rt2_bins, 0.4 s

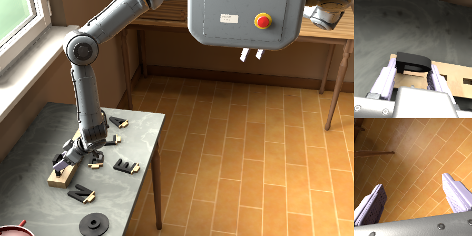R 534 -38 1028, 0 27 -96, 71 -68 -19, 94. L -162 630 892, 0 73 -68, 100 0 0, 53. Base. Camera -1203 -28 1961, 78 16 -60, 19 -98 -1

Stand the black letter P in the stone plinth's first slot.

0 128 128 128 128 128 128 0 128 128 128 127 128 128 71 128 128 128
